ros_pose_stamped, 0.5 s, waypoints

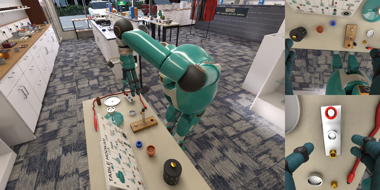R 332 -346 96, 1 0 -100, -99 -17 -1, 64, tips 0 -41 146, 12 40 147, -12 40 146. L 463 171 493, 0 0 -100, 0 -100 0, 126, tips 0 75 145, 12 -74 147, -12 -74 147. Base. Camera 614 698 818, -30 -76 -58, -92 40 -4
right_pose: {position: {x: 0.3321, y: -0.3462, z: 0.0961}, orientation: {x: -0.765, y: 0.645, z: -0.002, w: 0.004}}
right_gripper: {position: 0.0639}
right_thumb: {thumb_x: 0.0000, thumb_y: -0.0413, thumb_z: 0.1457}
right_index: {index_x: 0.0115, index_y: 0.0398, index_z: 0.1466}
right_middle: {middle_x: -0.0115, middle_y: 0.0396, middle_z: 0.1464}
left_pose: {position: {x: 0.4626, y: 0.1706, z: 0.4933}, orientation: {x: 1.000, y: 0.001, z: -0.002, w: 0.001}}
left_gripper: {position: 0.1261}
left_thumb: {thumb_x: 0.0000, thumb_y: 0.0751, thumb_z: 0.1454}
left_index: {index_x: 0.0115, index_y: -0.0740, index_z: 0.1466}
left_middle: {middle_x: -0.0115, middle_y: -0.0740, middle_z: 0.1466}
base: {forward: 0.0000, left: 0.0000, turn_left: 0.000}

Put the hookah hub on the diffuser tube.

right_pose: {position: {x: 0.3327, y: -0.3453, z: 0.0267}, orientation: {x: -0.762, y: 0.648, z: -0.008, w: 0.001}}
right_gripper: {position: 0.0632}
right_thumb: {thumb_x: 0.0000, thumb_y: -0.0415, thumb_z: 0.1457}
right_index: {index_x: 0.0115, index_y: 0.0395, index_z: 0.1466}
right_middle: {middle_x: -0.0115, middle_y: 0.0397, middle_z: 0.1465}
left_pose: {position: {x: 0.4630, y: 0.1705, z: 0.4931}, orientation: {x: 1.000, y: 0.001, z: -0.002, w: 0.001}}
base: {forward: -0.0002, left: -0.0001, turn_left: 0.000}
